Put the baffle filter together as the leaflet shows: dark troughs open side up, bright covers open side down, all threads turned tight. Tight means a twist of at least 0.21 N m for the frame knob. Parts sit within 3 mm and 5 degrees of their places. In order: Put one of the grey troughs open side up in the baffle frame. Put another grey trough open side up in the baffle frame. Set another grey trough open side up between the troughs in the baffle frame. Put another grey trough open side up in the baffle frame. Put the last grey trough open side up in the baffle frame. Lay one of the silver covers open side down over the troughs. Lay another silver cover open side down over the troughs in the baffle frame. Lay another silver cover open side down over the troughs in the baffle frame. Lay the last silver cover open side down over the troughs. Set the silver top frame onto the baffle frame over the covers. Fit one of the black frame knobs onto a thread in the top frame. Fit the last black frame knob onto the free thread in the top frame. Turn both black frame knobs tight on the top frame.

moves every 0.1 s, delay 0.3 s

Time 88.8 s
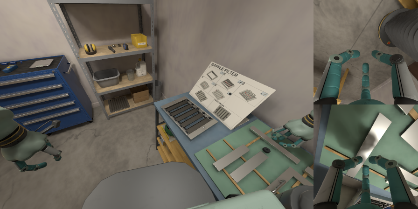C543 R658625317498600505412500453024t500479646i517510646m483510646e643553247 L396607289500600500600500501034t500525647i522488646m479487647e354547233

R499505499500499501500
R499505499
R499506499
R498508499
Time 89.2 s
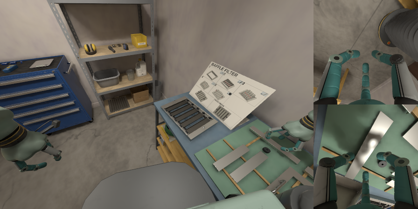C543 R658628317498600505412500453062t500460647i534519646m466519646e643553248 L396607289500600500600500501034t500525647i522488646m479487647e354547233

R498511500
R498514500
R499515500
R500511499
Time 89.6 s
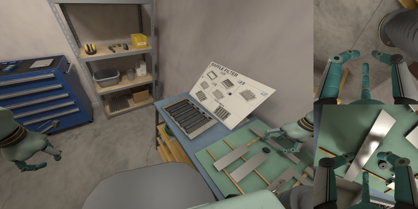C543 R657631317497600505412499452064t500460646i534520646m465520646e643553248 L396607289500600500600500501034t500525647i522488646m479487647e354547233

hold
R500500499500500500500
R499498499
hold
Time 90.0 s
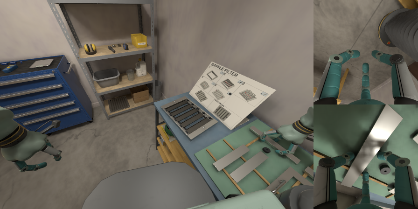C543 R657636318497600505412499452064t500460646i534520646m465520646e643554250 L396607289500600500600500501034t500525647i522488646m479487647e354547233

Rt500504500i497498500m503498500
Rt500505500i496498500m504498500
Rt500505500i496498500
Rt500505500i496498500m504498500
Rt500505500i496498500m504498500
Rt500505500i496498500m504498500
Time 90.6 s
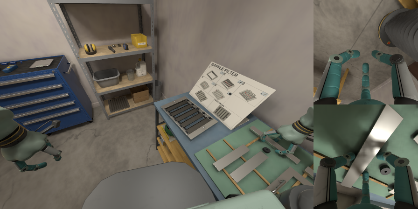C543 R657636318496600504412499452059t500463647i532519646m467519646e643554250 L396607289500600500600500501034t500525647i522488646m479487647e354547233

Rt500499500i496497500m500499500
Rt500499500i496497500m499500500
Ri496497500
Rt500506499i498498499m504498499
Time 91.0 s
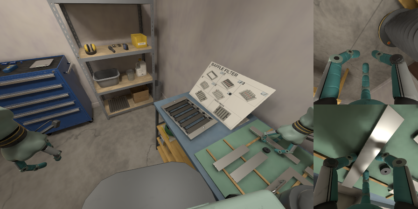C543 R657636318496600504412499452050t500468647i529517647m471517646e643554250 L396607289500600500600500501034t500525647i522488646m479487647e354547233

Rt500510497i494496497m508495497
Rt500512497i491494496m511493497
Ri491493496
R499493499t500511497i493492497m506493498
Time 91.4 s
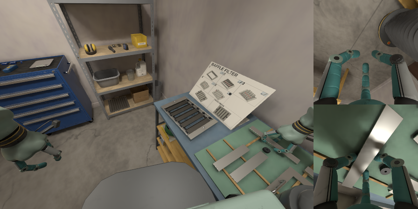C543 R657636318496600504412499452048t500467647i526516647m472517646e643554250 L396607289500600500600500501034t500525647i522488646m479487647e354547233

R499486499t500510497i495492497m504493498
R497474499500499500500i496492498m503493498
R493465498500498500500e501498492
R482462497500494500500e500498490
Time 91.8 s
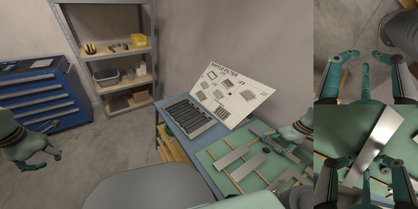C543 R657635318496600504412499452042t500468647i522516645m477516645e643554250 L396607289500600500600500501034t500525647i522488646m479487647e354547233

R468467497500490500500i497491498m503492498e500498491
R451478498499484500500e500497495
R438488500499480499500e500499502
R428495504499477499500i497491498m502492499
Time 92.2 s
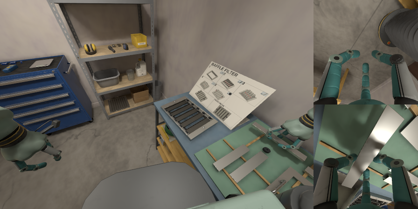C543 R653624317496600504414499448042t500468647i522515645m477515645e643553247 L396606289500600500600500501034t500525647i522488646m479487647e354547233

R423498509500476500500
R423498514500475500500
R424498519500474500500i498492498m501492498
R426498525499474500500
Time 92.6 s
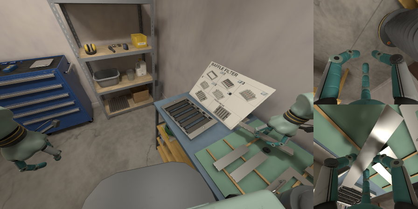C543 R634620318497600503427499431042t500468647i522514645m477515645e643552247 L396606289500600500600500501034t500525647i522488646m479487647e354547233

R428499530499475500500
R431499536500475499500
R433499540501475499500e471506573
R437498545501475499500e464504573
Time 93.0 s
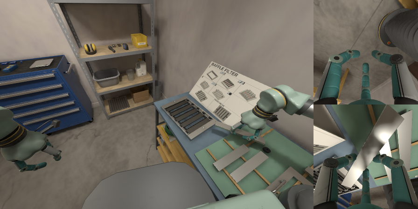C543 R604620326497600501456499410042t500467647i522514645m476514646e641554262 L396606289500600500600500501034t500525647i522488646m479487647e354547233

R440498549500474500500e458500571
R444498553500474500500
R447498557501475500500
R450498560501475499500
